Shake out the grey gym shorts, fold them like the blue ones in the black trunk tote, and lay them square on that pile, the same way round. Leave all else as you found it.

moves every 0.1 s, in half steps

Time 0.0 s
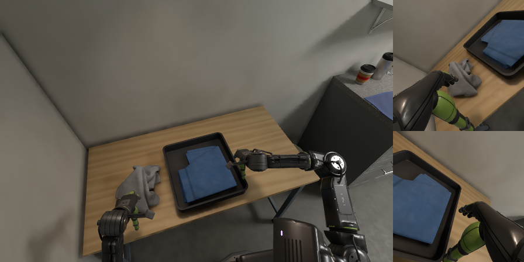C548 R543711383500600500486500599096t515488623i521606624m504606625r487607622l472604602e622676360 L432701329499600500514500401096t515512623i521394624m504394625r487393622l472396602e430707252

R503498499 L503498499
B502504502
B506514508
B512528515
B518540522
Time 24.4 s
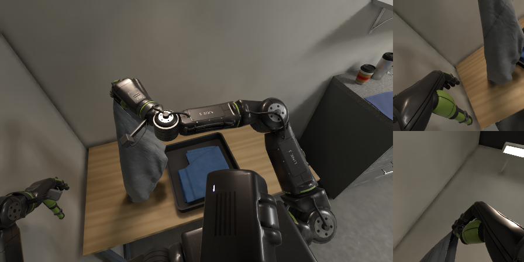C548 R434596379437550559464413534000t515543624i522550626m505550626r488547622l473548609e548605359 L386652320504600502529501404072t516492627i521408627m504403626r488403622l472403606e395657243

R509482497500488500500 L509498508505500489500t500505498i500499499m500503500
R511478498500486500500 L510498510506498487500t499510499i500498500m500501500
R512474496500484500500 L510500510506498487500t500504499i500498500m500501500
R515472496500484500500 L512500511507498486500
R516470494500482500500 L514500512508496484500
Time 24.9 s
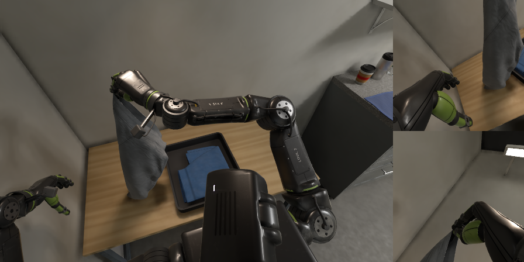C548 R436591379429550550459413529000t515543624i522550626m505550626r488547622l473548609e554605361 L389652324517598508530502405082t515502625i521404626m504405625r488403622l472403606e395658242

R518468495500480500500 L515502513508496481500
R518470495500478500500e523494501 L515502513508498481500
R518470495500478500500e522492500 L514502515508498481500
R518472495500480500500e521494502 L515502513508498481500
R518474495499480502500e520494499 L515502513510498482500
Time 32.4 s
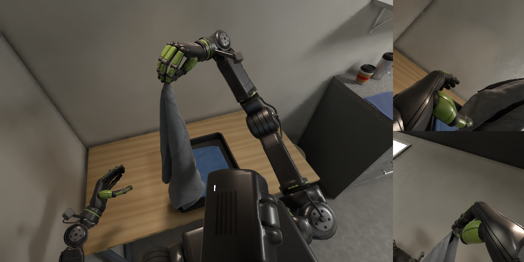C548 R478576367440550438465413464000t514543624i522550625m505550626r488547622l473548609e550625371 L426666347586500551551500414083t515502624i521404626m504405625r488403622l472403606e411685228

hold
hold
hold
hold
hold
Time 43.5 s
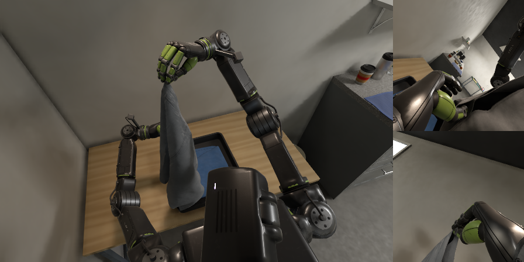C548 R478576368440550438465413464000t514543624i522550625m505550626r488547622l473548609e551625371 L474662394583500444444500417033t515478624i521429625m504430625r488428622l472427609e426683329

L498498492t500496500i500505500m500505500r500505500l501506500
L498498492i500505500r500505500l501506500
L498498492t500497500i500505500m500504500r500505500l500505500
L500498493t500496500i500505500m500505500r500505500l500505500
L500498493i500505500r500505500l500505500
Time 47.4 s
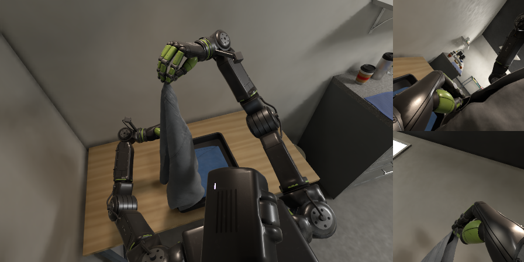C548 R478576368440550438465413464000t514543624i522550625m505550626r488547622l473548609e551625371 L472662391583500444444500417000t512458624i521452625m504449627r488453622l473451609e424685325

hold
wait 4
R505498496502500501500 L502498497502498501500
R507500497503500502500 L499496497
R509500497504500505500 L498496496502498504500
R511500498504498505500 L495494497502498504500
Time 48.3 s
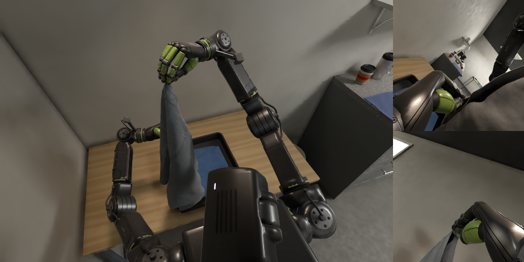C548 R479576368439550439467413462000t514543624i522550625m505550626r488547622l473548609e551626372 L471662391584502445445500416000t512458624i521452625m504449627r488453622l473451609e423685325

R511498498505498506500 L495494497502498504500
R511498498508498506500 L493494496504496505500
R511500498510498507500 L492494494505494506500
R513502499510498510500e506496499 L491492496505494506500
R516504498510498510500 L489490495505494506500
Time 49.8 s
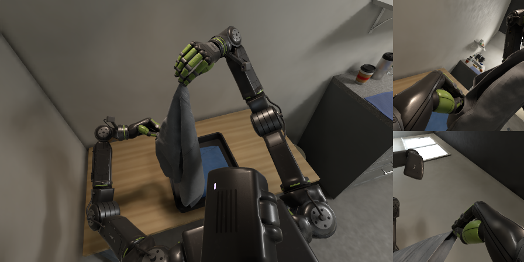C548 R489581372426548453498429430000t514544623i522550625m505550626r488547622l473548609e554626373 L458655389589531466463505407000t512458624i521452625m504449627r488453622l473451609e411679317

R524506504518498517500 L484482492509490511500
R527506504518498517500 L484480492509490511500
R525506505519496515500 L486478493509492511500
R524508504519496515500 L487480491508492513500
R522508503517496514500 L487480491508490513500e483480486
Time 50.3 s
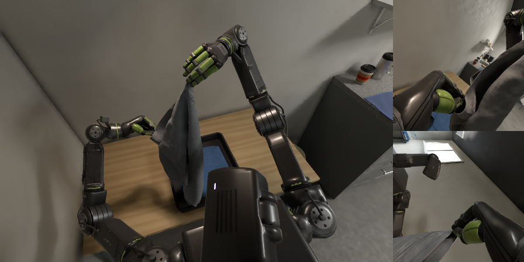C548 R494583374421545458508440420000t514544623i522550625m505550626r488547622l473548609e556626373 L453651387587542475469509405000t512457623i521452625m504449627r488453622l473451609e407675313

R524506504519496515500 L487480491508490510500
R525506505523498513500 L488478492509490511500
R525506505528500509500 L488478492510488514500
R527506504532500507500 L488474489512488515500
R527506504533500505500 L486474488510488514500
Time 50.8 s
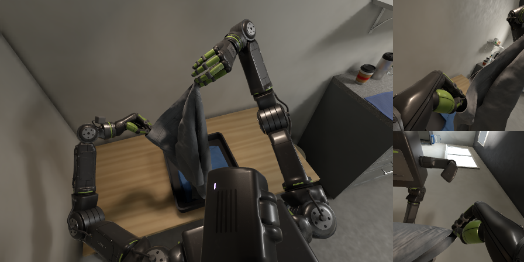C548 R500585377417545468515464408000t514544623i522550625m505550626r488547622l473548609e559624373 L448645386583555490479515403000t512457623i521452625m504449627r488453622l473451609e402671308

R525506505531500504500e517472490 L486472488510488514500
R527506506531500504500e521476490 L488472489510488514500
R529506507533500505500e527478492 L488470489512488515500
R528508509533500505500e534478492 L488468489512490515500
R529508507532500507500m500486492e542478492 L488468489510490514500
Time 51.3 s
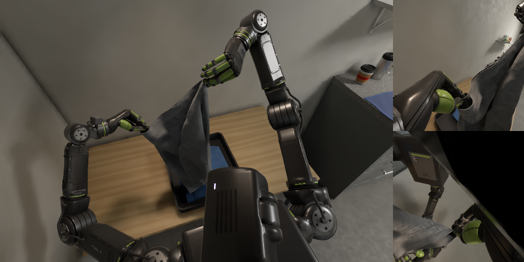C548 R506588380414549483516493402000t515544623i522550625m505550626r488547622l473548609e566618372 L443638384575566505487522403000t512457623i521452625m504449627r488453622l473451609e399665304

R529508507532500507500e542482492 L489468488510488514500
R526508508533502505500e536484493 L490468486510488514500
R526506508533502505500e532488495 L491466489513488513500
R525508510531500504500e528496495 L491468489513488513500
R525508510532500507500e527500499 L492468490510488514500
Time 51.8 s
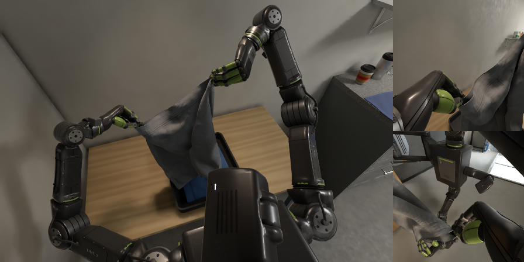C548 R512590384412547497515523404000t514544623i522550626m504550626r488547622l473548609e577614370 L439630382565573520495530405000t512457623i521452625m504449627r488453622l473451609e396660300

R525508510532500507500e529504500 L495470489510488514500
R525508510533500505500e527506499 L497470491510488514500
R523508509533500505500e530506499 L497468491512488515500
R522508507530500506500 L500470490512488515500
R522506507530502506500 L502472489510488514500
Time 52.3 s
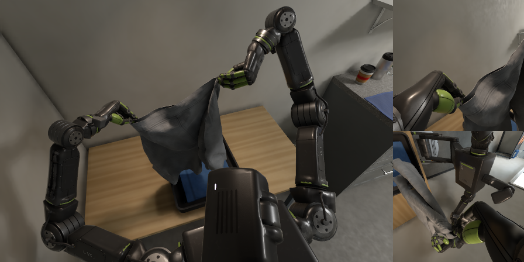C548 R517593387409540511513551415000t514545623i522550626m504550626r488547622l473548609e585616371 L437623380552579534501539408000t512457623i521452625m504449627r488453622l473451609e395655298

R520506509529502503500 L504474491510490514500
R519506508527506496500 L504474493510490514500
R516506508521510490500 L506476495509490511500
R514504507518510488500 L507476493509490511500
R513504506519510486500 L507476493511490512500
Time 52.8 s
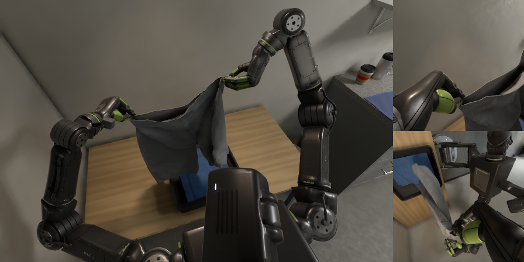C548 R521595391413542525512567427000t514545623i522550626m504550626r488547622l473548609e591616369 L438617379539580545504547412000t512457623i521452625m504449627r488453622l473451609e395651298

R513504506519512486500 L507476493510490514500
R515504506518512488500e519486486 L509478494508490513500
R514504507518512488500e522480481 L509478494509490511500
R514504507519512486500e516482484 L512478493509490511500
R513504506519510486500e510488490 L512478493508490513500
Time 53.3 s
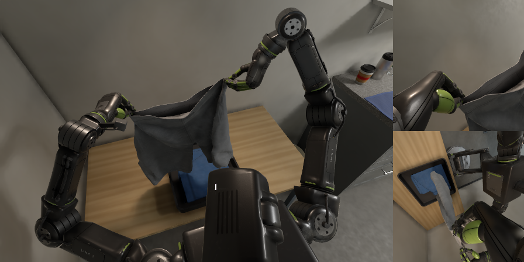C548 R524597394421546540513577437000t514545623i522550626m504550626r488547622l473548609e595612366 L439612379526580554507554416000t512457623i521452625m504449627r488453622l473451609e395648299

R512504508518510488500e513486487 L511478495510490514500
R510504510518512488500e516484484 L512480496511490512500
R512504508519512486500e512486486 L513478495509490511500
R510504507518510488500 L514480493508490513500
R508504506517510490500 L513482495509490511500
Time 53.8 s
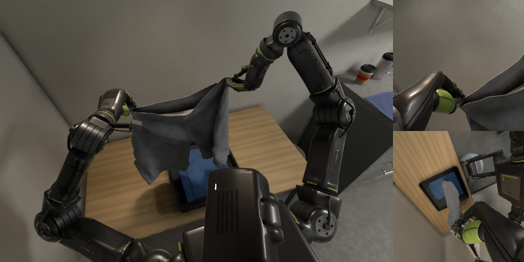C548 R527599398432547557517585451000t514545623i522550626m504550626r488547622l473548609e598608363 L441607378510577563508563422000t512457623i521452625m504449627r488453622l473451609e397643301

R508504506517510490500e508490488 L515482496508490510500
R507502504515510488500e510484482 L513484495506492509500
R507502504514508490500e506486487 L513486495506494509500
R505502503513506492500 L512486496506494509500
R505502503510506492500 L511488498507494507500
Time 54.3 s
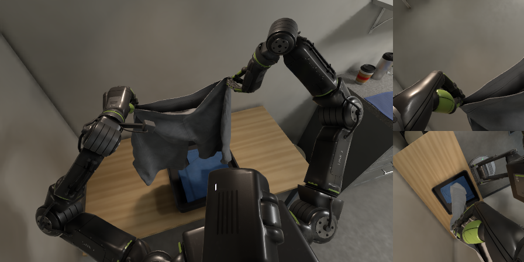C548 R529601400441544568522589460000t514545623i522550626m504550626r488547622l473548609e600605360 L444603378499573568508568427000t512457623i521452625m504449627r488453622l473451609e398640304

R505502503509506494500 L511490498505494506500
R503500502508506496500 L509492497504496505500
R503500499508504496500 L509492497504496505500
R501500498505502496500 L507492497502496504500
R503498499504502498500 L507492497502498504500
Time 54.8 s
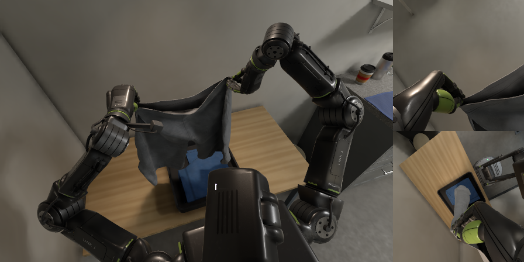C548 R529601401446543572524590465000t514545623i522550626m504550626r488547622l473548609e600605359 L446601378493571570508570429000t512457623i521452625m504449627r488453622l473451609e400638306

R503498499504502498500
hold
R502498497
hold
L502498497500498500500
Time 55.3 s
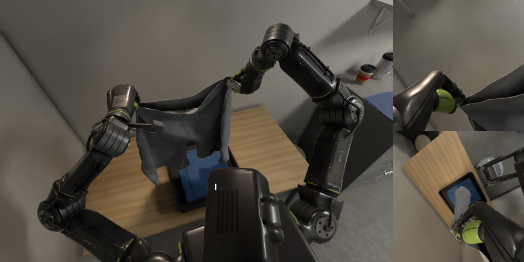C548 R529601402447542573525591466000t514545623i522550626m504550626r488547622l473548609e600605359 L446601378493571570507571430000t512457623i521452625m504449627r488453622l473451609e400637306

hold
L502496497
hold
hold
hold
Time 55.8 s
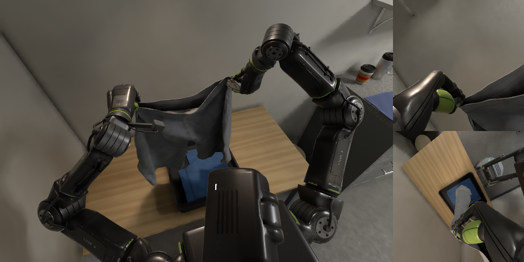C548 R529601402447542573525591466000t514545623i522550626m504550626r488547622l473548609e600605359 L446601378493571570508571430000t512457623i521452625m504449627r488453622l473451609e400637306

R499498497 L501496496
hold
hold
hold
hold
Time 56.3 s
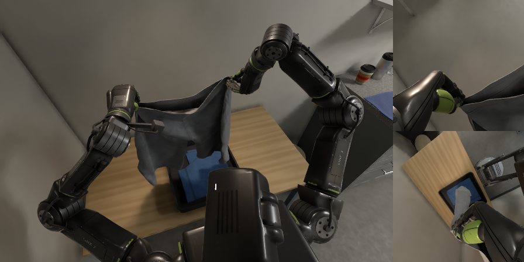C548 R529601402447542573525591466000t514545623i522550626m504550626r488547622l473548609e600605359 L446601378493571570508571430000t512457623i521452625m504449627r488453622l473451609e400637306

hold
hold
hold
hold
hold
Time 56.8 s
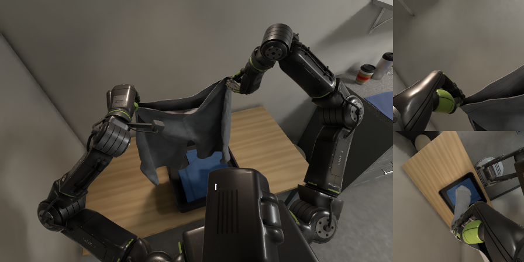C548 R529601402447542573525591466000t514545623i522550626m504550626r488547622l473548609e600605359 L446601378493571570508571430000t512457623i521452625m504449627r488453622l473451609e400637306

hold
hold
hold
hold
hold
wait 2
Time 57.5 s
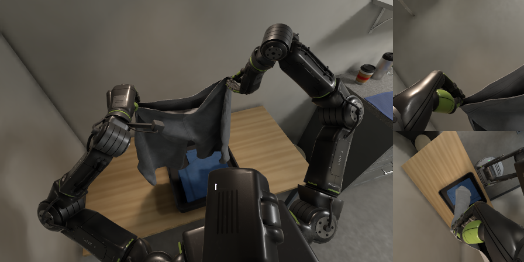C548 R529601402447542573525591466000t514545623i522550626m504550626r488547622l473548609e600605359 L446601378493571570508571430000t512457623i521452625m504449627r488453622l473451609e400637306

R502500497 L502500497502500501500
R505502496502500501500 L502502494
R507506493505498503500 L500506493502502501500
R508510491507496504500 L501508491504502501500
R510512492507494504500 L502510489
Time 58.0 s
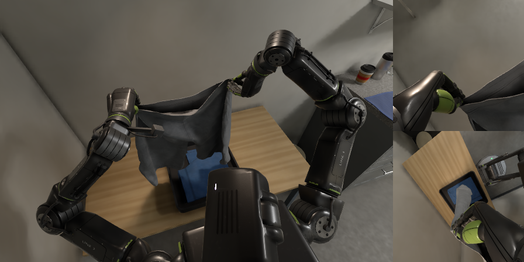C548 R530604401444539573523592469000t514545623i522550626m504550626r488547622l473548609e603607359 L446603377493569572507572431000t512457623i521452625m504449627r488453622l473451609e399639305

R510512492507494504500 L501512488504500501500
R510512492505494506500 L500512490504502501500
R507512493505494506500 L500512490
R507514493507494504500 L500512490503502499500
R508512491507494504500 L500512490504502501500
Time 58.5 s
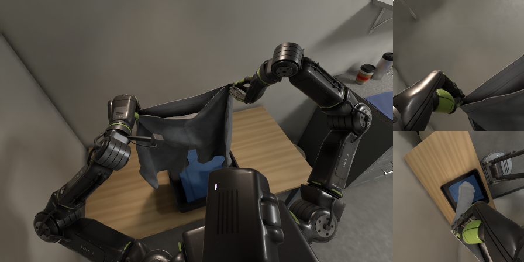C548 R531607399439532572521595475000t514545623i522550626m504550626r488547622l473548609e609612360 L446607375494567574506574433000t512457623i521452625m504449627r488453622l473451609e397643301

R510512492507496504500 L500512490
R510512492507496504500 L501510488503500502500
R509512494507494504500 L500510490504500501500
R509510494505494506500 L500510490504502501500
R506508495 L500508493
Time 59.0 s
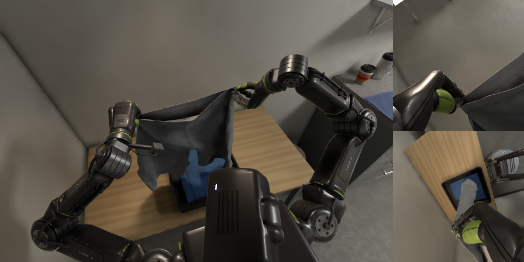C548 R533611398434525570517597482000t514545623i522550626m504550626r488547622l473548609e616617359 L445611373495564577504577436000t512457623i521452625m504449627r488453622l473451609e395646297

R505504496502498501500 L499504494
hold
R504498498502500501500 L499498497
R504496498
hold
